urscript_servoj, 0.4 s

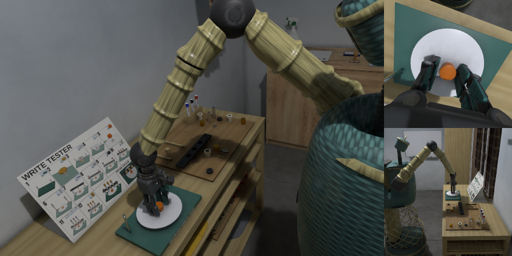R joints 140 -15 29 103 -14 -36 42, 651 137 68, 0 0 -100, -2 100 0, 45. Torso joints 540. Base. Camera 105 595 794, 51 -68 -53, -84 -52 -13
servoj([2.4365, -0.2594, 0.5113, 1.7946, -0.2498, -0.6284, 0.7355])
rq_move(153)
set_torso([0.540])
set_base([0.000, 0.000, 0.0000])

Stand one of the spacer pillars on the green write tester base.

servoj([2.4900, -0.2202, 0.5240, 1.8025, -0.2418, -0.6833, 0.7155])
set_base([0.000, 0.000, -0.0004])
